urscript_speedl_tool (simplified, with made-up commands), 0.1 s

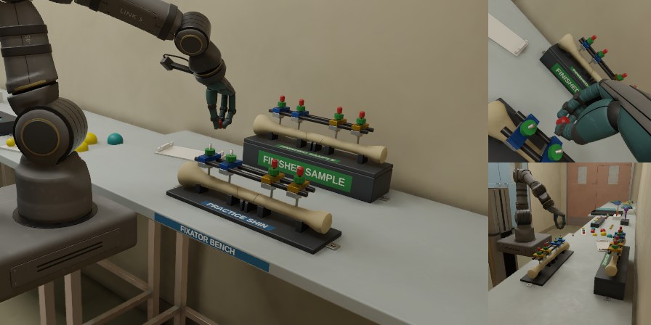R -36 242 1012, 0 100 0, 61 0 79, 5, tips 12 32 105, 20 49 105, 5 49 105. Base. Camera 423, 2 31 95, 100 -7 0

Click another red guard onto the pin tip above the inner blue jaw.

speedl(in_tool([-0.090, -0.008, 0.079, 0.00, 0.00, 0.00]), a=5)
rq_move(255)
set_thumb([0.000, 0.000, 0.000])
set_index([0.000, 0.000, 0.000])
set_middle([0.000, 0.000, 0.000])
set_base([0.000, 0.000, 0.00])
